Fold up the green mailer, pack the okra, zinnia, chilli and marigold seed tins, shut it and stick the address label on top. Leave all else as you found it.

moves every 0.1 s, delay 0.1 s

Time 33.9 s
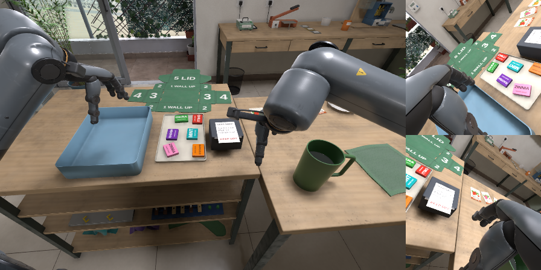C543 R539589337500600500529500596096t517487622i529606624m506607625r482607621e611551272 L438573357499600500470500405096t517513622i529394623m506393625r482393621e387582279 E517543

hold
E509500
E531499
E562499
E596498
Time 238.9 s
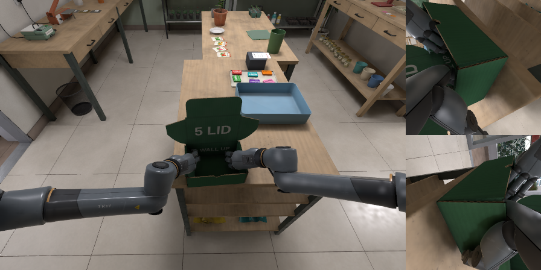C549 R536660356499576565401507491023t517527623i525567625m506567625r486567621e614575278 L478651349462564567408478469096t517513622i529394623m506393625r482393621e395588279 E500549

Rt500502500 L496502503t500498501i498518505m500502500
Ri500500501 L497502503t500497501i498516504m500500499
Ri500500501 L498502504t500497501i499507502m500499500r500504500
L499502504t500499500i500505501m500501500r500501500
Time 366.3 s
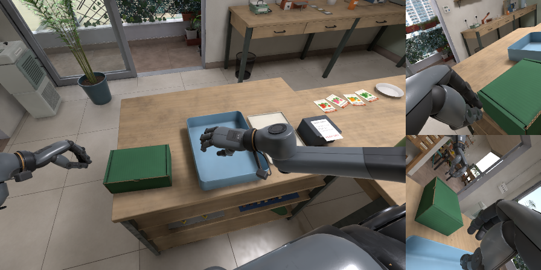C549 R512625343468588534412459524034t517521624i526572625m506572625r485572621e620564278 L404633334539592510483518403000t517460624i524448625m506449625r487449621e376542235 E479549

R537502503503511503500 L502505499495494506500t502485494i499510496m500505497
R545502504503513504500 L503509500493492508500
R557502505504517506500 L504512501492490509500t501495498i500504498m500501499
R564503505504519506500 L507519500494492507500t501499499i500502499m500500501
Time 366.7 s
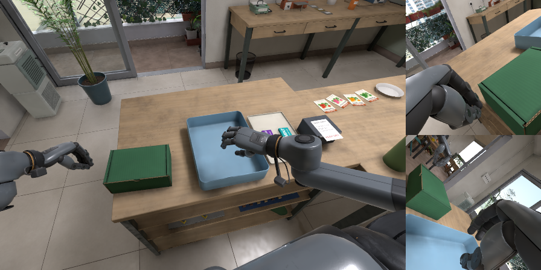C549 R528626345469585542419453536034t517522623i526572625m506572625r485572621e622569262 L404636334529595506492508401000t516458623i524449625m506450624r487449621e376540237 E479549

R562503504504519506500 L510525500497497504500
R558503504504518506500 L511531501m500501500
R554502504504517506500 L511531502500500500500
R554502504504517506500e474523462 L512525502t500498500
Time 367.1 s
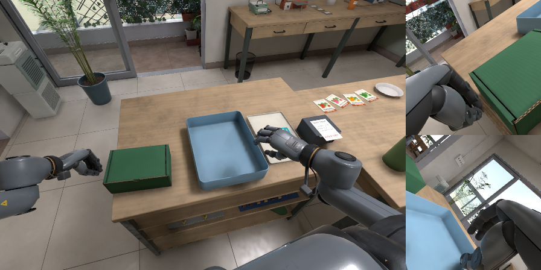C549 R558626348475579556438443554034t517522623i526572625m506572625r485572621e615581229 L409649335524597502496503400000t517460623i524448624m506450624r487449621e376550241 E479549

R555503504504517506500e473523469 L514514502
R556503504504517506500e475521477 L516505502
R555502505504517506500e477520484 L517501502
R554502505503517506500e479520489 L518500503
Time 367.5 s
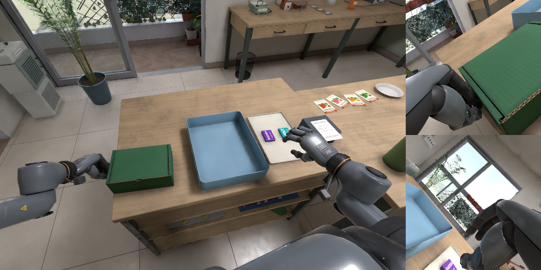C549 R582627350484574566459434563034t517522623i526572625m506572625r485572621e604591219 L415653336524597503496504400000t516460623i524449624m506450624r487449621e377556242 E479549

R553502505503517506500e480519494 L518500503
R554501505504517505500 L509494501
R555501505504517505500 L497486499
R555502504504517506500 L491479499t501497499
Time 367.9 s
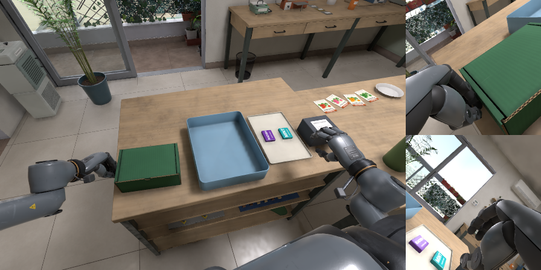C549 R606627352495569572481429567034t517522623i526572625m506572625r485572621e597598217 L419650336524597503496504400000t516460623i524449624m506450624r487449621e377555242 E479549

R555502504504517506500 L493474499
R552503506504517506500 L496472500
R548505507504517505500 L498472501
R535513508502512504500 L500475503500500504500
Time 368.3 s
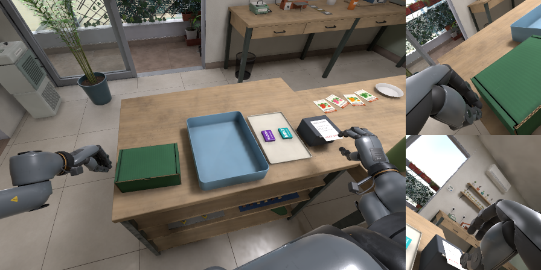C549 R626628354505565576502424565034t517522623i526572625m506572625r485572621e593604221 L417640336524597503496504400000t517460623i524449624m506450624r487449621e376547241 E479549

R518523510 L502479505500500509500
R507530513500502500500 L504482507500499512500
R501533513 L505483508501499513500
R499524509 L503488506501500510500
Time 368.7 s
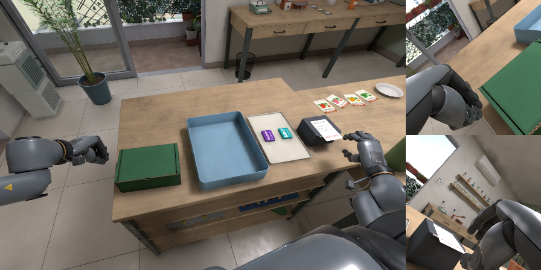C549 R634639359510564576509424564034t517522623i526572625m506572625r485572621e589611230 L417631338511599504496504400000t517460623i524449624m506450624r487449621e378538243 E479549

R499510504
R499501500 L500499500
hold
hold
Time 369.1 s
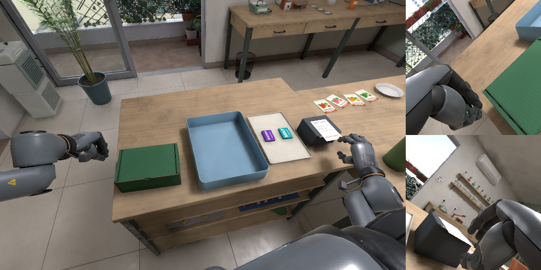C549 R634643360510564576509424564034t517522623i526572625m506572625r485572621e587614234 L418629339505600504496504400000t517460623i524449624m506450624r487449621e379536244 E479549

hold
hold
Re506496498
Re510492495
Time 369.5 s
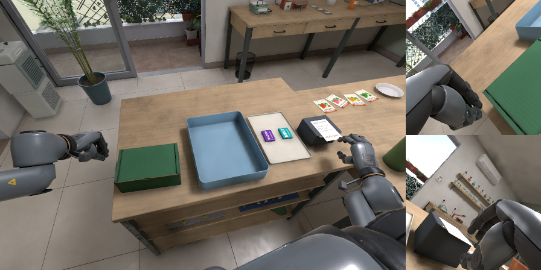C549 R634643360510565576509424564034t517522623i526572625m506572625r485572621e587614234 L418629339505600504496504400000t517460623i524449624m506450624r487449621e379536244 E479549

R501499499e512491495
Re512491495
Re511491496
Re511491497
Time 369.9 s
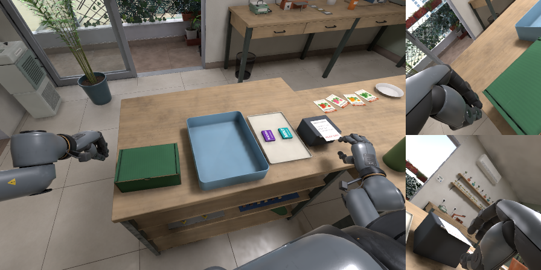C549 R634643360510564576509424564034t517522623i526572625m506572625r485572621e593609231 L418629339505600504496504400000t517460623i524449624m506450624r487449621e379536244 E479549

R500500500e511491497
Re511491497
Re511490498
R500500500500500500500e510490498
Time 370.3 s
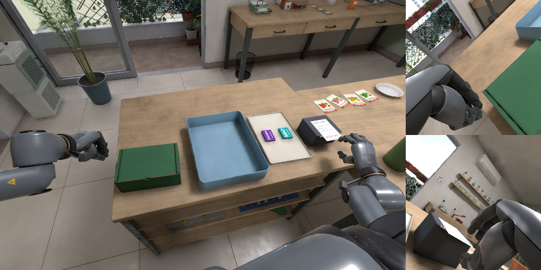C549 R634643360510564576509424564034t517522623i526572625m506572625r485572621e596606230 L418629339505600504496504400000t517460623i524449624m506450624r487449621e379536244 E479549

hold
hold
hold
R501505515
